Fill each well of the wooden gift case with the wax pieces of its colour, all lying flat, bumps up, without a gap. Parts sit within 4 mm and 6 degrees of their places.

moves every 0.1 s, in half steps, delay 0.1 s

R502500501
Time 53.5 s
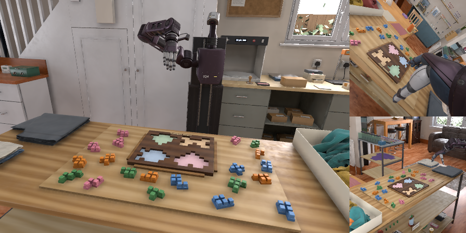C522 R498535495500600500496500400080t513490603i518589604m503590605r489590602l476588586e458499572

R502494501
R502480501e498484501
R502462501e498464501
R502448501e500450500
R502442501e501448502
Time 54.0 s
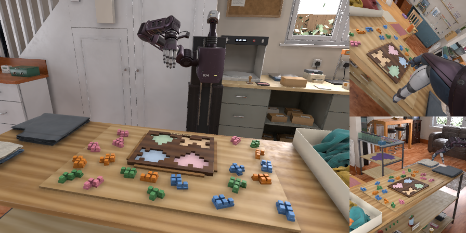C522 R498531495500600500496500400080t513490603i518589604m503590605r489590602l476588586e458496572

R502440499e502450501
R502450499e500456500
R502456501e498458501
R502460501e496458501
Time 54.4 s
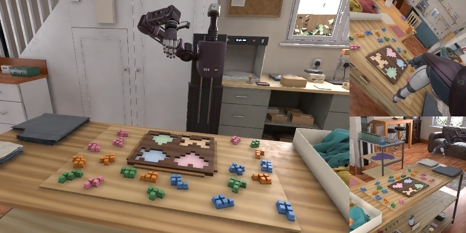C522 R498520495500600500496500400080t513490603i518589604m503590605r489590602l476588586e459486572

R502470501e496462501
hold
hold
hold
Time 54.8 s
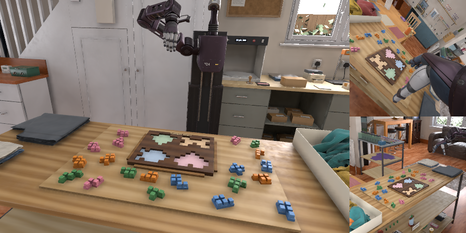C522 R498515495500600500496500400080t513490603i518589604m503590605r489590602l476588586e458479572

hold
hold
B501500501
B508499508
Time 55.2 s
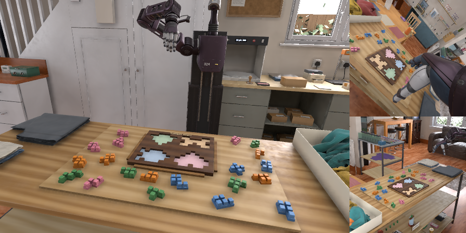C522 R498515495500600500496500400080t513490603i518589604m503590605r489590602l476588586e458479572

B519498519
B532496531
B544495541
B553495550
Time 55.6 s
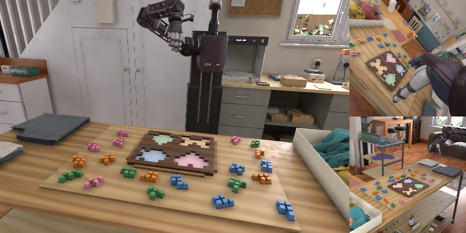C522 R505514483500600499503499400080t513490603i518589604m503590605r489590602l476588586e459479561

B560495556
B564495561
B565495562
B565495563
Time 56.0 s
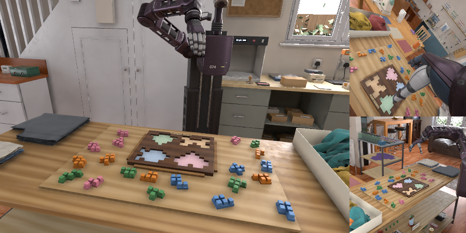C522 R525515450500600500519500402080t513490603i518589604m503590605r489590602l476588586e467479522

B562495559
B555496552
B546496545
B537496536
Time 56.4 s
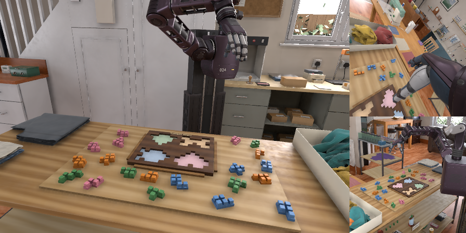C522 R551515421500600500535500406080t513490603i518589604m503590605r489590602l476588586e483479482

B525497525
B513499512
hold
hold
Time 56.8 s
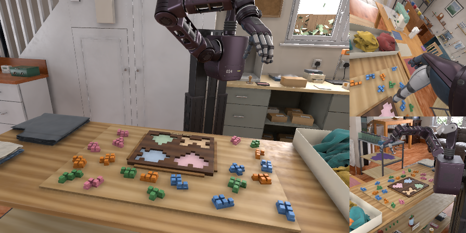C522 R562515412500600500541500409080t513490603i518589604m503590605r489590602l476588586e492479464

hold
hold
hold
hold
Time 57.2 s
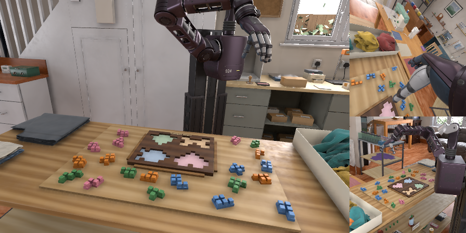C522 R562515413501600500540500409080t513490603i518589604m503590605r489590602l476588586e492479465

hold
hold
E496501
E476503
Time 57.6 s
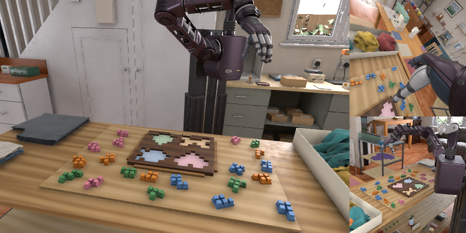C522 R562515413500600500540500409080t513490603i518589604m503590605r489590602l476588586e492479464

E445508
E412512
E392515
E393515
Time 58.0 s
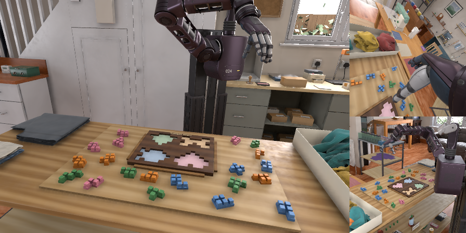C522 R562515412500600500540500409080t513490603i518589604m503590605r489590602l476588586e492479464

E415512
hold
hold
hold
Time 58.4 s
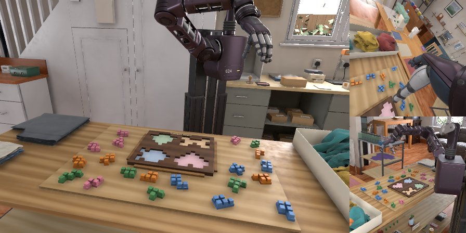C522 R562515412501600500540500409080t513490603i518589604m503590605r489590602l476588586e492479464

hold
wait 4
Ri499500500m500489500r500496501
Ri497500500m500467492r500476499l501487505
Ri496500500m501452473r501449481l504461502
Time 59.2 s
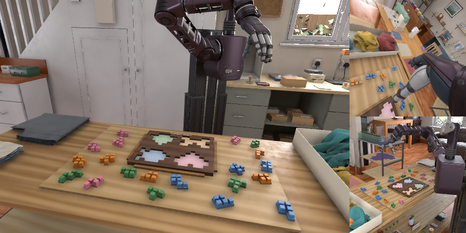C522 R562515412500600500540500409080t513490603i518589604m503588605r489589602l476588586e492479464

Ri496500500m502460461r502450459l506447481
Rm502479466r503470456l505459462
Rm501494481l503483464
Rl501498481
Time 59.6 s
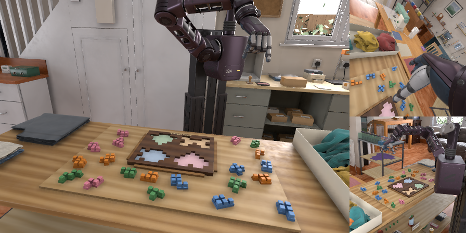C522 R562515412500600500540500409061t513490603i513588604m505538569r492534567l482534571e492479464

Rr500500496
Rl500500498
R506504504505502496500r500500499l500500498
R515510509512506487500
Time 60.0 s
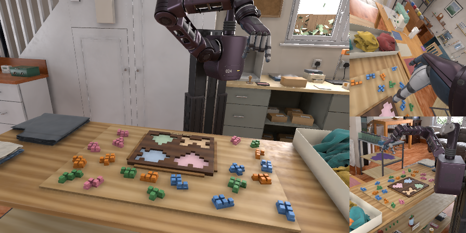C522 R562515412501600500540500409060t513489603i513588604m505536563r492534555l482532552e492479464

R525516518520510475500e495510498
R535522527532516463500e492514497
R543522532543524452500e491518495
R553520534556532442500e491524493
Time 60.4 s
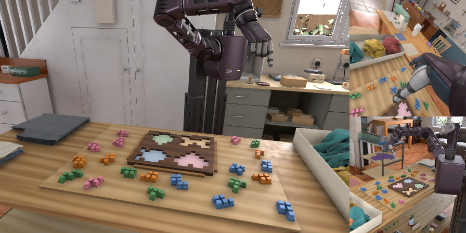C522 R567518417520597516534508406060t513489603i513588604m505536563r492534555l482532551e491481464

R557512535570542433500e489526494
R560504530583552427500e487528495
R556490520596562422500e484534493
R550480501609572419500e482540494
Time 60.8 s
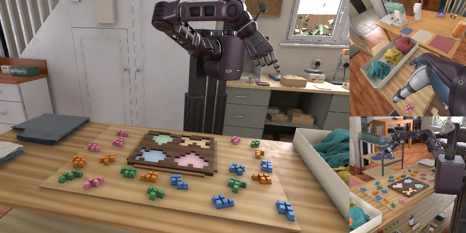C522 R580519423566562542517542411060t513489603i513588604m505536563r492534555l482532551e490485463

R534474477622580418500e481540497
R516478450635588417500e480544498
R492490423645594417500e478544500
R465512404651596421500
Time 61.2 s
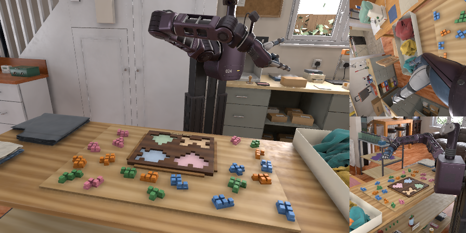C522 R586512417598486514518591462060t513489603i513588604m505536563r492534555l482532551e487492462

R438542391658600420500
R417576393658602422500
R399610407656604423500
R388636431654606426500
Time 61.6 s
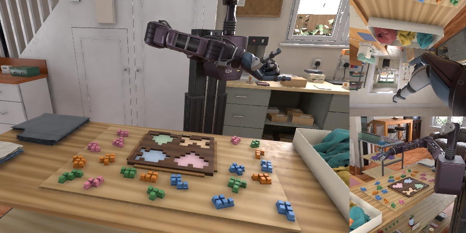C522 R572522393562474426565570529060t513489603i513588604m505536563r492534555l482532551e483501462

R383652462646606429500
R386658490639606432500
R402650519625602436500
R417632536614598440500
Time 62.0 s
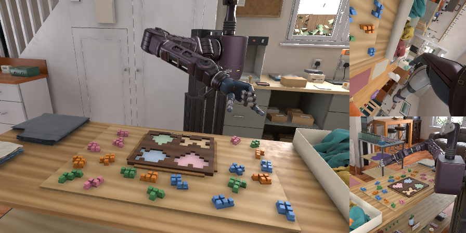C522 R548553385501547412600506505060t513489603i513588604m505536563r492534555l482532551e479507464

R437608547599592446500
R455582549587584454500
R470562547574574459500
R483546542562562466500
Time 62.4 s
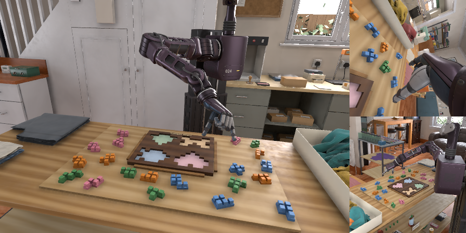C522 R535575396488593464582489444060t513489603i513588604m505536563r492534555l482532551e477511466

R488532535548550474500
R494522526536538481500
R497512519523526486500
R500506511512512493500
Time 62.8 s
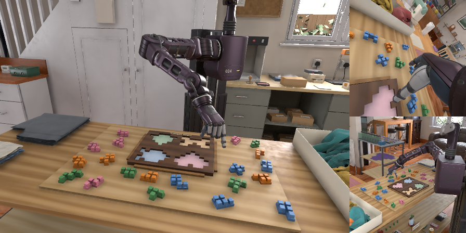C522 R533582403498600497559498419060t513489603i513588604m505536563r492534555l482532551e476513467

hold
R503500501500500500500
hold
hold
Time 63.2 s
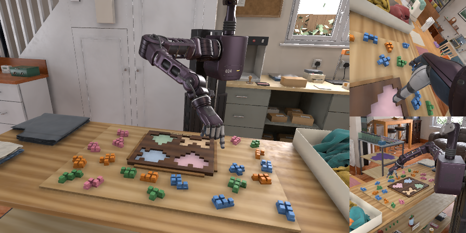C522 R533582404500600500556500417060t513489603i513588604m505536563r492534555l482532551e476513467

R520506496500506500500t500505501i500495501e508508488
R539514489500514500500t500512501i500488501e525514470
R560524478501522502500t500513501i500488501e545516451
R576530469499530503500t500506501i500497500m500500499
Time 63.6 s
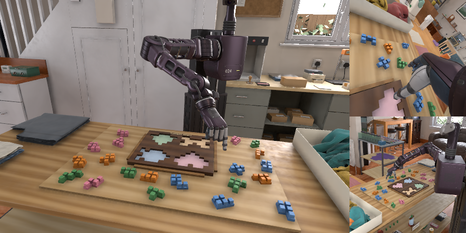C522 R537584402500600500551500414048t513497605i513578606m505536563r492534555l482532551e478514464

R590536465498536501500t501520500i501484500m500500498r500500498l501501498
R600540464497538499500t500507500i500496500m500500499r500500499l500500499
R601542463500538500500t501522498i501480498m500500498r500500498l500501498
R600540464500538500500t499493499i499508499m500500501r500500501l500500501
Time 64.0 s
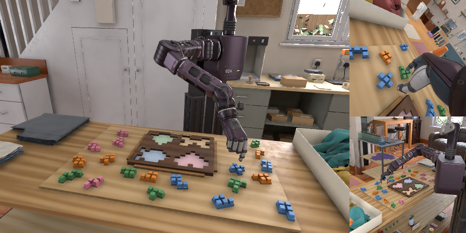C522 R554591395500600500530500405028t513512605i513567606m505536561r492534554l482533549e493517452

R587536469498536501500
R571528473497530499500
R553520481497522499500r500500501
R536514487500514500500
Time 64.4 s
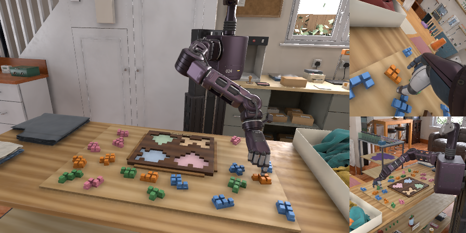C522 R570598389500600500508500400037t512506604i512574606m505536562r492534555l482533550e513524443

R520510496
R508506499
R501502502498500501500
hold
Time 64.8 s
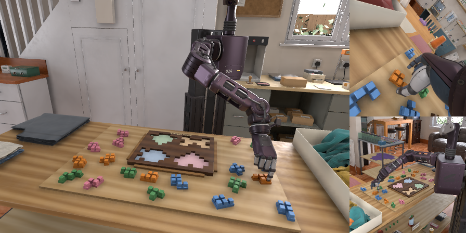C522 R574600387500600500504500400038t512505604i512575606m505536562r492534556l482533550e520526442

hold
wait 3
R502496504
hold
hold
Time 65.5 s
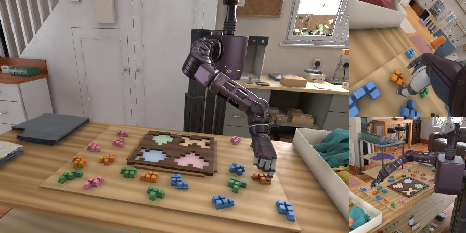C522 R574600387500600500504500400038t512505604i512575606m505536562r492534556l482533550e520526442

hold
R499508503t500507500i500496500
R499518503t500514500i500489500
R499526503
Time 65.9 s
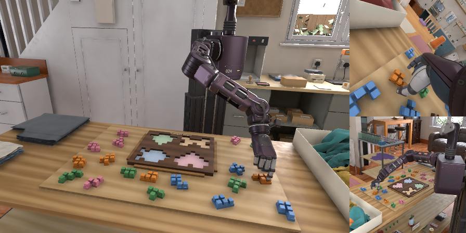C522 R573601388500600500504500400034t512508604i512573606m505536562r492534556l482533550e520527442

R501524502t500511500i500489500
R503516503t500505500i500491500
R502510504t501502500i501494499r500500499l500500499
Rt501507499i501490498m500500498r500500498l500500498
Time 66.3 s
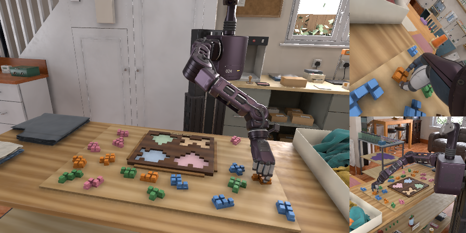C522 R574605388500600500504500400017t512519604i512561606m505536562r492534556l482533550e521529442

Rt501510498i502488497m500500497l501500498
R501500502r500500497l501500498
Rt501512497i502488497m500500497l501501498
Ri501488497m500500497r500500498
R501496502r500500498l500500498
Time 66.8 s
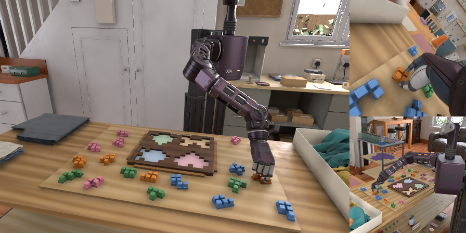C522 R573606388500600500504500400015t513520604i513559605m505536558r492534552l483533547e521530442

R501488502m500500497r500500498l500500498
R501474502
R501456502m500500498r500500498l500500498e488470498
R495452513m500500498r500501498e478466500
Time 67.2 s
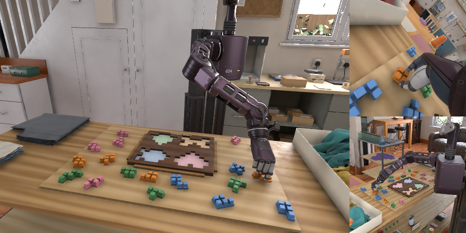C522 R573603388500600500504500400015t513520604i513559605m505537555r492534550l482534545e520529442

R481462527500504500500e464472506
R462472550500506500500e444478512
R446472569500508500500m500501499r500501499l500501499
R432470586500510500500
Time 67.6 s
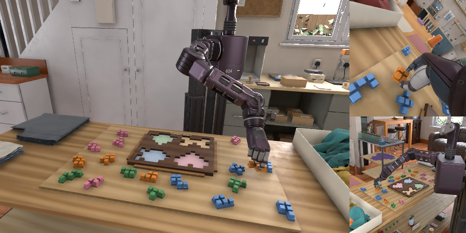C522 R569596394500600500501500400015t513520604i513559605m505537554r492534548l482533544e514523443

R425466596500512500500
R420472600502514499500
R421480602502514499500t500511497r499501499l500501499e415492552
R419492602503514501500e418496557
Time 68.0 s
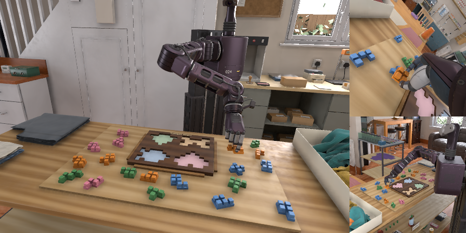C522 R554590411501600499493500400015t513520604i513559605m505538553r492535548l482534543e496521450

R419504604501512502500e422504562
R425516596501512502500e430510561
R435522583500510500500e443508556
R449524564503508501500e456506546
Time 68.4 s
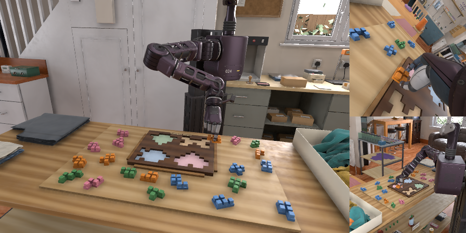C522 R539592430500600499485499401015t512520604i513559605m505538553r491536547l481535542e481521461

R465524547503506501500
R478524531
R491524515500502500500
R498520505
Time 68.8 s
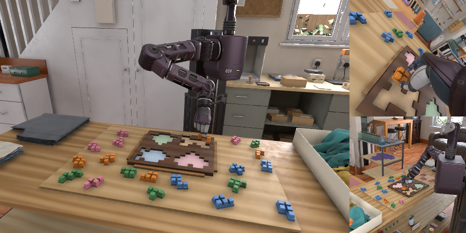C522 R532596438500600500482500402015t512520604i513559605m505538553r491536547l481535542e475523468

R502514499
hold
hold
hold
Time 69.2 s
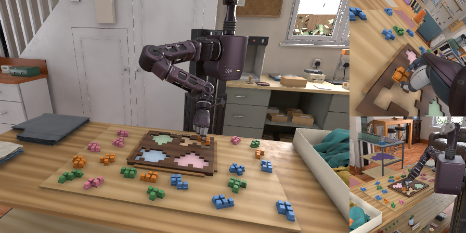C522 R532599438500600500481500402015t512520604i513559605m505538553r491536547l481535542e476524467

hold
R503500501
R503504501500502500500
R503510501498504501500
R503514501
R503516501498502501500
R503514501
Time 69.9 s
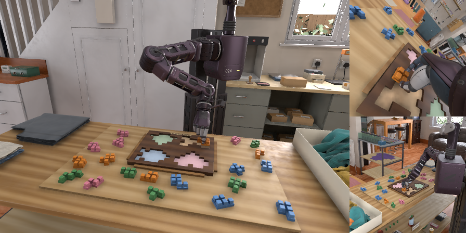C522 R532600438500600499480499402015t512520604i513559605m505538553r491536547l481535542e477524466

R503512501
R503510501
R501512502
R501512502
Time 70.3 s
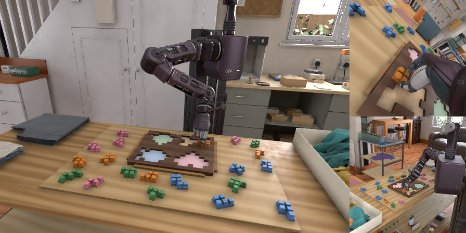C522 R532603438500600499479499402015t512521604i513559605m505538553r491536547l481535542e478526465

R502510499
hold
hold
hold
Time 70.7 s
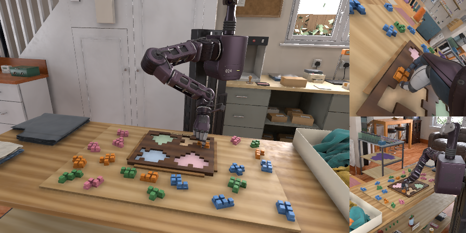C522 R532604438500600499479499402015t512520604i512559605m505538553r491536547l481535542e479526465

Rt501506499i501494499
R501500502t500501500i500500501
R501498502t500498500i500502500
Rt500496500i500504500
R502492499t500489500i500510500m500499502r500500501l500500501
R502482499t500485500i500515500m500500505r501497503l501498504
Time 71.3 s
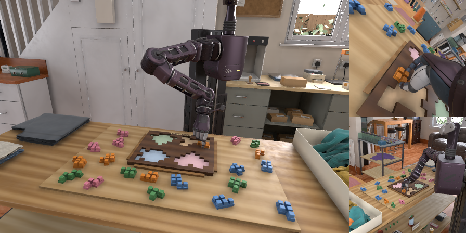C522 R532604438500600499479499402020t512517604i512562605m505538553r491536547l481535542e478526465

R503468501t500488500i500511500m500500505r500498505l500499503
R499462498m500500505r500499503l501498505
R488468481t501498500m500500505r500500502l500500503
R474478459500504500500r500501503
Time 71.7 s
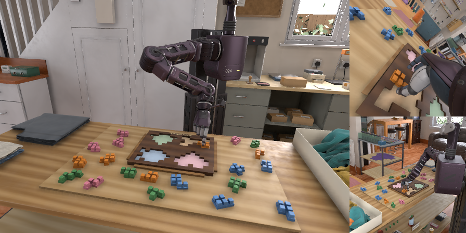C522 R532598438500600499479499402039t512504604i512575605m505537559r491534551l482533547e477524467

R459484432500506500500l500500501
R447484414500510500500m500500501r500501503l500500501
R434482397500510500500r500500502
R429482389500512500500l501500501
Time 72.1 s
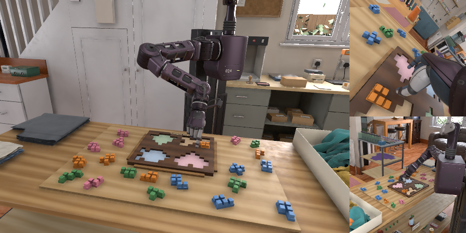C522 R523595424500600499475500403039t513504604i512575605m505537562r492535554l481533549e473522471

R427484385500512500500r500499501
R429488384498512501500e514490477
R427496385498510501500
R426500383498512501500l500499501
